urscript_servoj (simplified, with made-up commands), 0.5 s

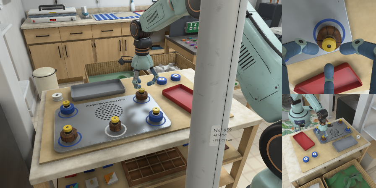R joints -28 38 73 -5 62 63, 512 283 92, -1 0 -100, 84 -54 0, 39, tips 0 -27 132, 24 14 132, -24 14 132. Torso joints 225. Base. Camera -303 317 524, 86 -3 -50, -4 -100 0
servoj([-0.4968, 0.6604, 1.2661, -0.0925, 1.0749, 1.1058])
rq_move(184)
set_thumb([0.000, -0.027, 0.132])
set_index([0.024, 0.014, 0.132])
set_middle([-0.024, 0.014, 0.132])
set_torso([0.225])
set_base([0.000, 0.000, 0.0000])

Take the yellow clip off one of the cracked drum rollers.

servoj([-0.4970, 0.6787, 1.2640, -0.0928, 1.0566, 1.1048])
rq_move(183)
set_thumb([0.000, -0.028, 0.133])
set_index([0.025, 0.014, 0.133])
set_middle([-0.024, 0.014, 0.133])
